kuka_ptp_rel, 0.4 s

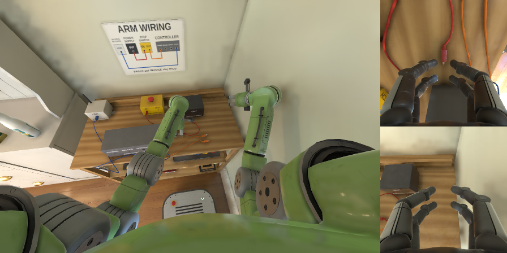R joints 23 -37 90 67 45 -97 100, 561 -329 216, 67 0 -74, 0 -100 0, 28, tips 18 -22 147, 18 22 147, -18 22 147, -18 -22 147. L joints -26 0 67 30 38 -124 67, 508 12 38, 0 10 -99, -100 3 1, 23, tips 18 19 147, 18 -19 147, -18 -19 147, -18 19 147. Torso joints 701. Base. Camera 101 -11 734, 53 -7 -85, -14 -99 0

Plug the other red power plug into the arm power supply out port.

R: PTP_REL {A1 -0.05, A2 -0.06, A3 0.03, A4 0.05, A5 -0.02, A6 -0.01, A7 0.05}
R: GRIP(28.3)
L: PTP_REL {A1 -0.11, A2 0.32, A3 -2.81, A4 0.52, A5 -2.14, A6 3.41, A7 -2.14}
